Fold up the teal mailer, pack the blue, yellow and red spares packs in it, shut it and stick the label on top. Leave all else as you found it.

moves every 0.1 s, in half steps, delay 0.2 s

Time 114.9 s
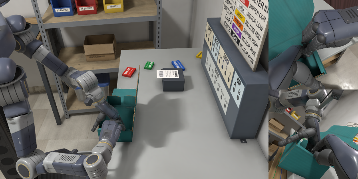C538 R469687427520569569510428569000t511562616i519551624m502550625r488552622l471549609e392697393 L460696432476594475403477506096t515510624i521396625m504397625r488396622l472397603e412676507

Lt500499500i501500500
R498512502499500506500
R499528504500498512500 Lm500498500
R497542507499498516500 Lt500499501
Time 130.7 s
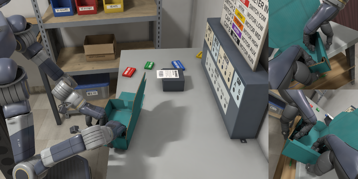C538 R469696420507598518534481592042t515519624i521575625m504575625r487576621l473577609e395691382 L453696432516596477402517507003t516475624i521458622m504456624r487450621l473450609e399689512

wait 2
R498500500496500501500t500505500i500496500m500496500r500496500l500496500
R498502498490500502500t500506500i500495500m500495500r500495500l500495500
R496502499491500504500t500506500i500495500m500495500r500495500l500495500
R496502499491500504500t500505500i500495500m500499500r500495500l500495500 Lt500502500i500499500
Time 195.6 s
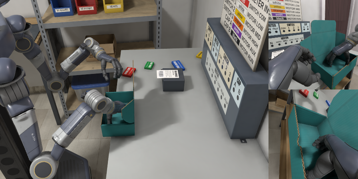C538 R470700453502600500559499581081t514497624i520593625m503594625r488596622l472596606e408689385 L462673504512566426411540521037t515479624i521427625m504427625r487426621l473424609e377700534

L526496511477476516500
L530496511477476516500
L533498512477474516500
L533500512477474516500
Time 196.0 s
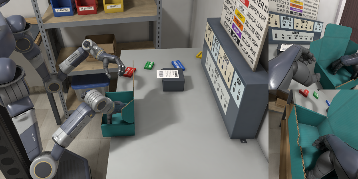C538 R470700453502600500559499581081t514497624i520593625m503594625r488596622l472596606e408689385 L468671506519554418405530498037t515479624i521427625m504427625r487426621l473424609e375700532

L535500512476474514500
L537500514474474515500
L539502515474474513500
L541502513475474511500
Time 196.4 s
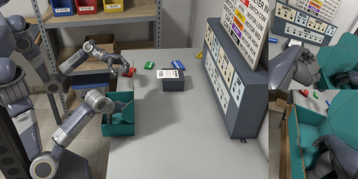C538 R470700453502600500559499581081t514497624i520593625m503594625r488596622l472596606e408689385 L475670509530541414405516474037t515479624i521427625m504427625r487426621l473424609e374701531

L543504513475474511500
L543504513477474508500
L543502513479474506500
L545502510483476505500
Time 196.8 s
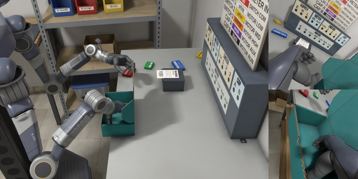C538 R470700453502600500559499581081t514497624i520593625m503594625r488596622l472596606e408689385 L483670512543529414410504457037t515479624i521427625m504427625r487426621l473424609e374701530

L544502506489480504500
L544502498492482501500
L550502475498486500500
L549502455500490502500
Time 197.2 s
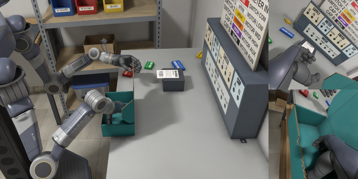C538 R470700453502600500559499581081t514497624i520593625m503594625r488596622l472596606e408689385 L494670514557520420419495441037t515479624i521427625m504427625r487426621l473424609e377700529

L530502466
L512502488
hold
hold
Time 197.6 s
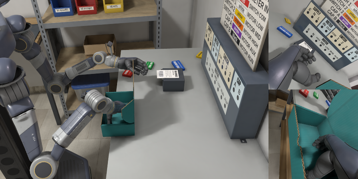C538 R470700453502600500559499581081t514497624i520593625m503594625r488596622l472596606e409689385 L501670508560521423422495438037t515479624i521427625m504427625r487426621l473424609e382699527

hold
hold
L504504497
L506506497
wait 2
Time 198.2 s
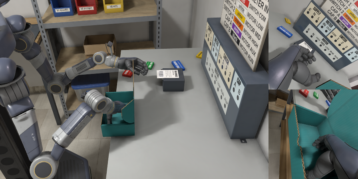C538 R470700453502600500559499581081t514497624i520593625m503594625r488596622l472596606e408689385 L501670508560521423422495438037t515479624i521427625m504427625r487426621l473424609e382699527

L499502496
L483502485501500496500
L462502472501502494500
L450502472499508496500
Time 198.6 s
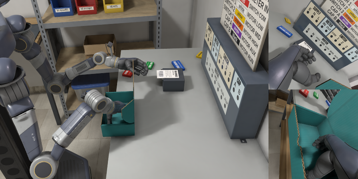C538 R470700453502600500559499581081t514497624i520593625m503594625r488596622l472596606e408689385 L499670507561520423422496438037t515479624i521427625m504427625r487426621l473424609e380699527

L446502471500516500500t501504501
L459502467500526500500
L475500464500532500500t501507501
L487498464498534500500t502506501
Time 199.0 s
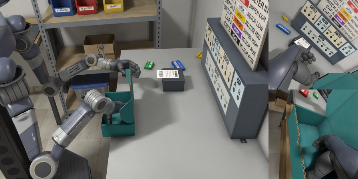C538 R470700453502600500559499581081t514497624i520593625m503594625r488596622l472596606e408689385 L488670501552519417415498447035t514477624i521427625m504427625r487426621l473424609e372702526

L494496465498536500500
L498496464500536500500t502505501
L501498463500536500500
L506498464498536500500t502505501
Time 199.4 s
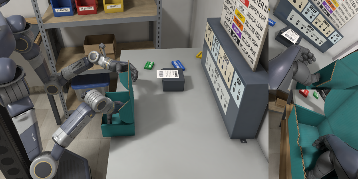C538 R470700453502600500559499581081t514497624i520593625m503594625r488596622l472596606e408689385 L485669495531518407405497468036t514478624i521427625m504427625r487426621l473424609e376701528

L508498466498536500500
L510500468500536500500
L511500472500534500500
L509498482500524502500
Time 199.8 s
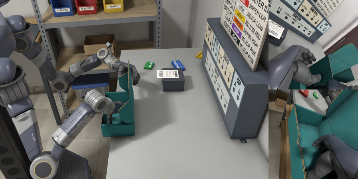C538 R470700453502600500559499581081t514497624i520593625m503594625r488596622l472596606e408689385 L485669486501517401400497498040t516483625i521427625m504427625r487426621l473424609e388696532

L508496499500514502500t501500499
L509496539500500500500t501499499
L512494579502488500500t501498499e497496527
L518494598512486500500t500497500e505490538
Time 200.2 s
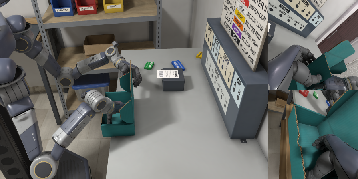C538 R470700453502600500559499581081t514497624i520593625m503594625r488596622l472596606e408689385 L486668488489517402401497510041t516483624i521427625m504427625r487426621l473424609e395692534

L519494594520490500500e517480540
L514498556516494499500t499498500
L505500517
hold
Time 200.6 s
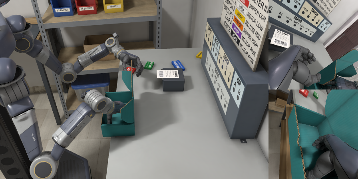C538 R470700453502600500559499581081t514497624i520593625m503594625r488596622l472596606e408689385 L489666506497527404400497502038t516480624i521427625m504427625r487426621l473424609e397689541

L504502497
R497538496t501506501i501497500m501498501r500494500l500495502 L500502500502500502500t500504500i500495500m500495500r500495500l499495500
R497518496t501517501i500491500m501495500 L479500510514500499500t500513500i500486500m500487500r500487500l499487500
R497500496500502502500t502531500i500484500m501491500 L459498520528500497500t500520500i500480500m500482500r500483501l500483498
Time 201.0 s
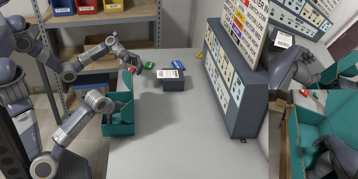C538 R470700453502600500559499581081t514497624i520593625m503594625r488594622l472595607e408689385 L488667506497528404400497502039t515480624i521426625m504426625r487425621l473423609e396689542

R496494499504514499500t502540497i500479500m500488500 L451496523534500498500i500484500m500484500r500484500
R494496501507526495500t502534495i500484499m500490500 L454492525534500498500i500492500
R492496503507532495500t499480500i501511500m500504501 L462492525534500498500l500497499
R497496505507534495500t499470502 L472494523532500498500
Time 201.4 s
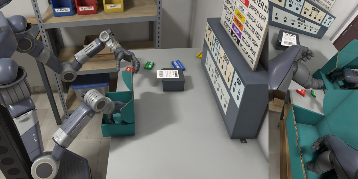C538 R470700453501600502564498576035t516529623i521575625m504584624r488590622l472592608e408690385 L481667511498547412400498501077t515499624i521407625m503407626r487407622l473407608e394690544

R499498504503522495500 L484498513520500498500
hold
L498502500
hold
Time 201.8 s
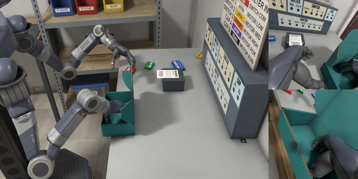C538 R470699454505600505578493562069t515505624i521588626m504589626r488590622l472592608e402694391 L476667515500562422400499500080t515501624i521406625m503406625r487405621l473404607e394689547

R498496500502504498500 L494498503504500499500
R499490506503516493500 L488494510516498499500
R500488510504528491500 L483492519528498499500
R502490512504534491500 L486494525534498498500
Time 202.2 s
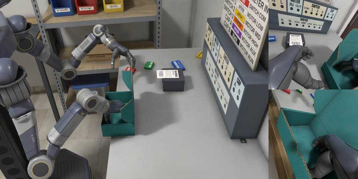C538 R470698454508600505581491558070t515504624i521589625m504589626r488590622l472592608e401695392 L475666516500566425400499499080t515501624i521406625m503406625r487405621l473404607e394688548

R504496511503534495500 L492498524535498500500
R506500513502534500500 L502498522535498500500
R510502512500536500500 L512496520535498500500
R513502514498536500500 L522496520533496502500
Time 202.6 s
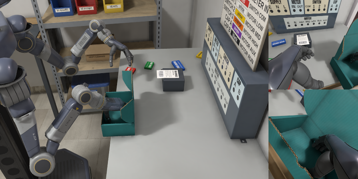C538 R471697457513599505593486535070t515504624i521589625m504589626r488590622l472592608e401698398 L474666522501583445400500498080t515501624i521406625m503406625r487405621l473404607e397684552

R515500514500534498500 L528498521533496502500
R518500511500528498500 L536498522535496500500
R524500508500522500500 L547498522535496500500
R531498505500516500500 L555498521533494502500
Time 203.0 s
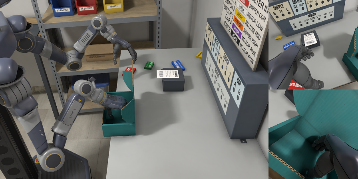C538 R475697460514599501598486511070t515504624i521589625m504589626r488590622l472592608e409696402 L480666528502595468400500495080t515501624i521406625m503406625r487405621l473404607e404676556

R539498503500512500500e540482499 L560498520533494502500
R545500502500508500500e540480497 L567498520535494502500
R547500502500506500500e536482500 L562498519531496501500
R543500500500504500500e531484503 L536498510516498499500
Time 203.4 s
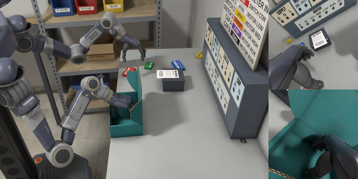C538 R482697461514599500599486502070t515504624i521589625m504589626r488590622l472592608e416693402 L492666533501599489400500491080t515501624i521406625m503406625r487405621l473404607e410669556

R535496500e523486502
R516492501502502498500e516490501
R500482500e514492501 L496500501500500500500
R482460499500500500500
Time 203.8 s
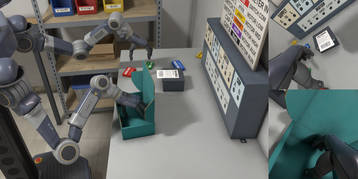C538 R491696461514599500599486499070t515504624i521589625m504589626r488590622l472592608e423689403 L499666536500600500401500490080t515501624i521406625m503405625r487405621l473404607e415662555

R469438499
R465426500
R468432502
R480460502
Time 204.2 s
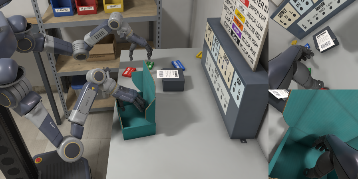C538 R486685461514599500599486499070t515504624i521589625m504589626r488590622l472592608e429686404 L499666536500600500401500490080t515500624i521406625m503405625r487405621l473404607e415662555

hold
hold
hold
hold
L496498499
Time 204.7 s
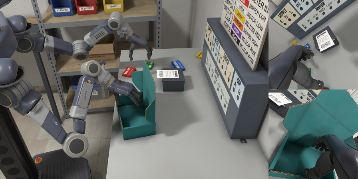C538 R484680461514599500599486499070t515504624i521589625m504589626r488590622l472592608e432684405 L499666536500600500401500490080t515501624i521406625m503405625r487405621l473404607e415662555

L494496499
hold
L496498501
hold
hold
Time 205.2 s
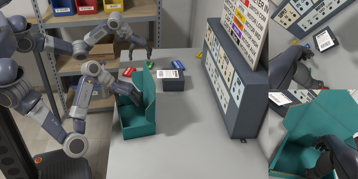C538 R484680461514599500599486499070t515504624i521589625m504589626r488590622l472592608e432684405 L498666536500600500401500490080t515501624i521406625m503405625r487405621l473404607e415662555

R482488467499488508500
R468478435499476516500e484496456
R464474415499474518500e480494447
R469476408499476514500e477496449
R487480407499484508500e471500454
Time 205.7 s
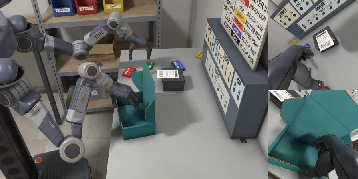C538 R479676449504600501599495512070t515504624i521589625m504589626r488590622l472592608e429683397 L498666536500600500401500490080t515501624i521406625m503405625r487405621l473404607e415662555

R504486408500494500500e464502460
R514492406501502492500
R517494401501508486500
R521494401502512479500
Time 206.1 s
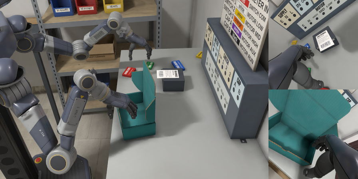C538 R478673431503600501598497519070t515504624i521589625m504589626r488590622l472592608e423684390 L498666536500600500401500490080t515501624i521406625m503405625r487405621l473404607e415662555

R523496402502512475500
R526500410502514475500
R532502417502516477500
R543504425500516478500e469514508
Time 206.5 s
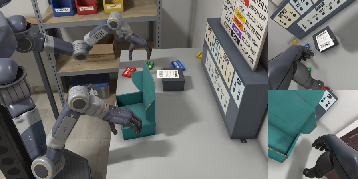C538 R485672407521598502597479509070t515504624i521589625m504589626r488590622l472592608e407691387 L498666536500600500401500490080t515501624i521406625m503405625r487405621l473404607e415662555

R549506436500516480500e479510506
R532506462499510486500
R510502490
R500498502
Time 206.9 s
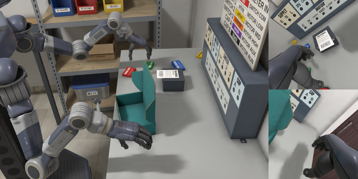C538 R494674394534594500594466500070t515504624i521589625m504589626r488590622l472592608e402693389 L498666536500600500401500490080t515500624i521406625m503405625r487405621l473404607e415662555

hold
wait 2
R496498503
hold
hold
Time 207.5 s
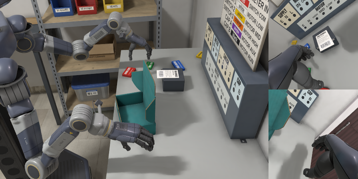C538 R495674394534594500594466499070t515504624i521589625m504589626r488590622l472592608e402693389 L498666536500600500401500490080t515500624i521406625m503405625r487405621l473404607e415662555

R498498502
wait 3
R500498502 L496498503 B500501498
R502498502 L494498503500498500500 B501503496
R503498504500498500500 L491500504 B501504495
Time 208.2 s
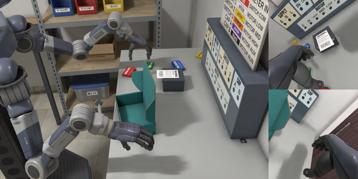C538 R495674394534594500594466499070t515504624i521589625m504589626r488590622l472592608e402693389 L498666536500600500401500490080t515501624i521406625m503405625r487405621l473404607e415662555

R505498505500496500500 L491500506500496500500 B501505493
R507498507500496500500 L489498508 B502507491
R509498506500496500500 L487498506500496498500 B503508489
R512498508500494500500 L485500509500494500500 B503509488
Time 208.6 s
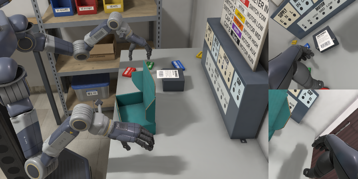C538 R495674394534594500594466499070t515504624i521589625m504589626r488590622l472592608e402692390 L498665535500600500401500490080t515501624i521406625m503405625r487405621l473404607e416663557

R512498508500494500500 L485500509500494500500 B502510487
R514498508500494498500 L483498509500494500500 B503512485
R514496510500494498500 L479498510500494500500 B503512484
R516498511500492500500 L482498511500494500500 B504513483
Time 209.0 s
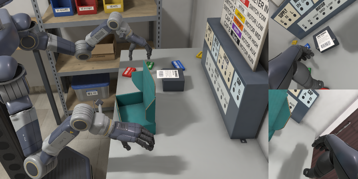C538 R495674394534594500594466500070t515504624i521589625m504589626r488590622l472592608e401691391 L498666536500600500401500489080t515501624i521406625m503405625r487405621l473404607e418665560

R518500509500492500500 L482500511500492500500 B504514482
R518498509500492500500 L479500510500492500500 B504514480
R519496513500492500500 L478500512500492500500 B504515480
R518498511500492498500 L478498512500492500500 B504515480
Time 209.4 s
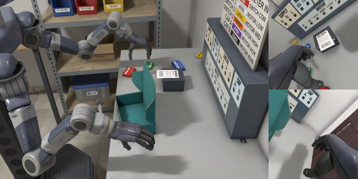C538 R495674394534594500594466500070t515504624i521589625m504589626r488590622l472592608e399690393 L498666536500600500401500489080t515501624i521406625m503405625r487405621l473404607e422667563

R520498511500492498500 L478498512500492500500 B504516479
R521498513500492500500 L478500512500490500500e494504509 B504516478
R520498511500492500500 L478500512500490500500 B505516478
R521498513500490500500 L478498512500492500500 B505516479
